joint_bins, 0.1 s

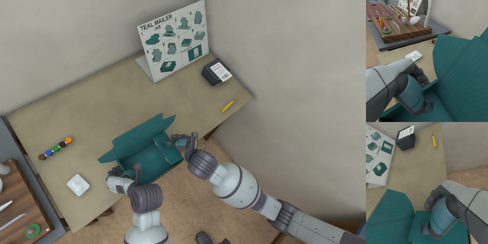R joints 19 12 -22 112 -8 -88 145, 661 -134 95, 74 38 -56, -5 -79 -61, 44, tips 21 26 153, 30 90 155, 6 90 155. L joints 25 16 -30 105 -6 -83 114, 682 91 57, 44 -45 -77, -39 -87 29, 38, tips 21 -29 153, 30 -88 155, 6 -87 154. Torso joints 553. Base. Camera 486 118 950, 22 -37 -90, -62 -77 16

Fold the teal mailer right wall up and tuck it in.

131 128 121 125 116 123 128 94 128 128 128 128 128 128 128 128 128 130 131 130 128 142 129 122 80 128 128 128 128 128 128 128 128 128 128 128 128 128
